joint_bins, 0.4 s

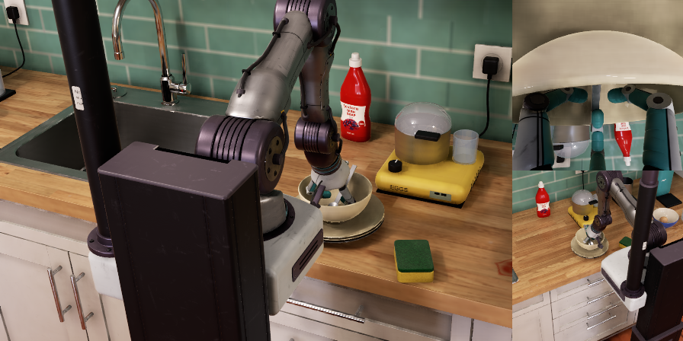R joints -4 62 119 -32 -54, 485 29 63, 52 3 -85, 45 84 31, 26, tips 0 -20 112, 17 10 112, -16 9 111. Torso joints 832. Camera -749 -479 874, 76 43 -49, 46 -89 -7

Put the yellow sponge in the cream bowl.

129 94 133 175 129 127 128 116 132 143 137 135 112 137 135 128
